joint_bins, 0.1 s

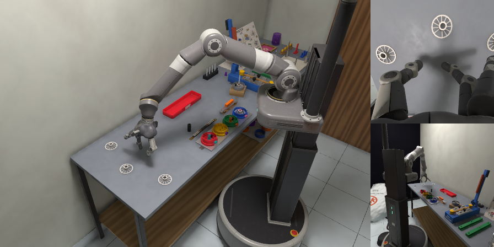R joints -12 59 10 80 -16 38 47, 706 232 893, 13 13 -98, 80 -60 3, 45, tips 0 -35 176, 30 125 157, 0 33 178, -30 125 157. Torso joints 876. Base. Camera 299 1282 1949, 14 -77 -62, -98 -18 0

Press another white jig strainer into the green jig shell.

126 140 130 105 123 140 127 75 128 128 128 128 128 128 128 128 128 128 128 128 128 128 128 128
